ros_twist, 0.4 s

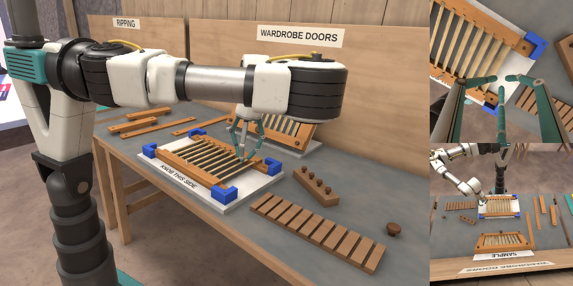R 415 -332 108, 2 7 -100, -25 -97 -7, 21, tips 0 -18 200, 15 9 200, -14 9 199. Base. Camera -350 -692 549, 77 48 -42, 53 -85 0

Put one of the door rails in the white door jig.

twist: {linear: {x: 0.000, y: 0.002, z: 0.002}, angular: {x: -0.03, y: -0.01, z: 0.00}}
gripper: {position: 0.021}
thumb: {thumb_x: 0.000, thumb_y: 0.000, thumb_z: 0.000}
index: {index_x: 0.000, index_y: 0.000, index_z: 0.000}
middle: {middle_x: 0.000, middle_y: 0.000, middle_z: 0.000}
cmd_vel: {linear: {x: 0.000, y: 0.000}, angular: {z: 0.000}}
